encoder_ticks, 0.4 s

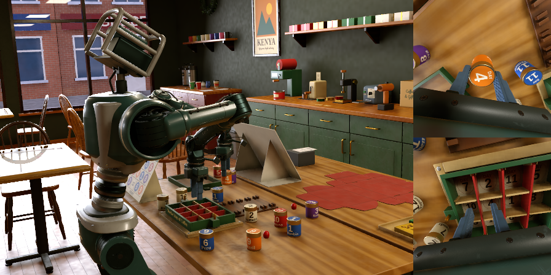R joints 98 -5 -119 100 -86 59 98, 315 78 82, -2 1 -100, 7 -100 -1, 34. L joints 97 37 -122 73 -75 66 -14, 550 279 97, -1 0 -100, -70 -71 1, 46. Torso joints 432. Base. Camera -385 -1510 621, 42 89 -18, 90 -44 -4
3162,1988,699,3186,1075,2722,3160,34,3146,2474,664,2876,1191,2796,1890,46,432,0,0,2048

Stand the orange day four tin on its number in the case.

3190,2122,711,3205,1102,2752,2846,66,3245,2512,653,3134,1145,2810,2100,42,432,0,0,2048
